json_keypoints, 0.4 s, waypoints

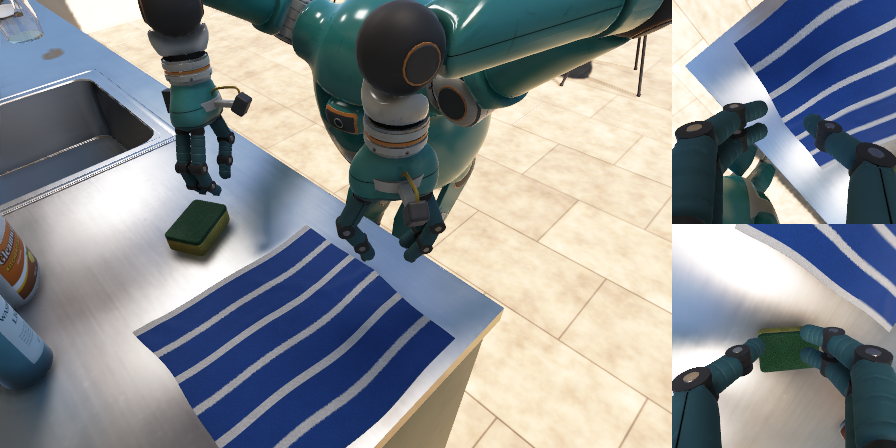R 511 98 112, 9 13 -99, 85 51 14, 32, tips 0 -27 146, 12 23 147, -12 23 147. L 444 387 125, -1 -1 -100, 82 -58 -1, 32, tips 0 27 146, 12 -23 147, -12 -23 147. Camera 719 614 497, -47 -55 -69, -73 68 -4
{"right": {"points": [500.5, 81.7, 230.2, 488.9, 84.3, 107.9, 533.1, 111.1, 115.5], "thumb": [0.0, -26.7, 145.7], "index": [11.5, 22.7, 146.6], "middle": [-11.5, 22.7, 146.6]}, "left": {"points": [445.6, 387.7, 244.7, 465.4, 372.0, 124.6, 422.9, 402.2, 124.9], "thumb": [0.0, 26.6, 145.8], "index": [11.5, -22.7, 146.7], "middle": [-11.5, -22.7, 146.7]}}

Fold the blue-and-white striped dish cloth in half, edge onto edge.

{"right": {"points": [525.6, 129.2, 201.2, 516.8, 149.3, 80.6, 565.8, 154.4, 88.2], "thumb": [0.0, -24.1, 145.2], "index": [11.5, 22.9, 146.2], "middle": [-11.5, 22.9, 146.2]}, "left": {"points": [526.6, 438.9, 200.3, 549.6, 433.2, 80.1, 500.7, 443.4, 80.6], "thumb": [0.0, 24.6, 145.9], "index": [11.5, -23.7, 146.7], "middle": [-11.5, -23.7, 146.7]}}
